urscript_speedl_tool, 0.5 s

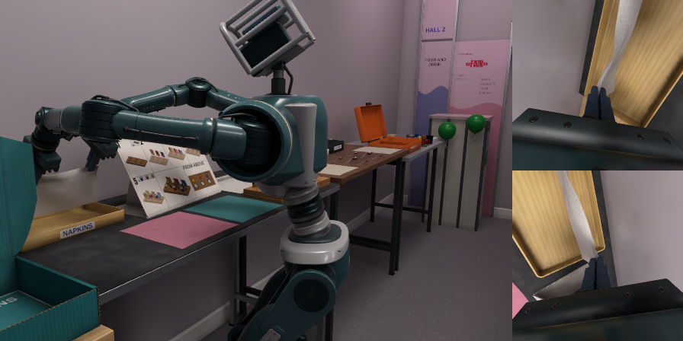R -516 253 1360, -46 83 30, -71 -55 45, 2. L -620 265 1204, -46 83 31, 70 55 -44, 2. Base. Camera 1263, 0 19 98, 100 0 0

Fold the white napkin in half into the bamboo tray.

speedl(in_tool([0.042, 0.059, 0.065, -0.03, 0.00, 0.00]), a=5) # right
rq_move(255) # right
speedl(in_tool([-0.042, -0.068, 0.066, 0.03, 0.00, 0.01]), a=5) # left
rq_move(255) # left
set_base([0.000, 0.000, 0.000])
